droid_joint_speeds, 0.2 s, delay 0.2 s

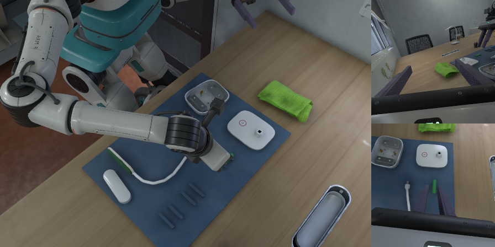R joints 86 66 -90 84 -67 68 -55, 534 -330 80, 19 45 -87, 92 -40 0, 26. L joints -3 7 14 125 70 -60 128, 507 156 158, 75 -65 -7, -66 -75 -8, 128. Torso joints 263. Base. Camera 625 -724 802, -24 50 -83, 90 43 0

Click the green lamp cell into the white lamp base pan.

[-0.02, -0.01, 0.01, -0.04, 0.02, 0.00, -0.05, 0.80, 0.00, 0.00, 0.00, 0.00, 0.00, 0.00, 0.00, 0.00, 0.000, 0.000, 0.000, 0.00]
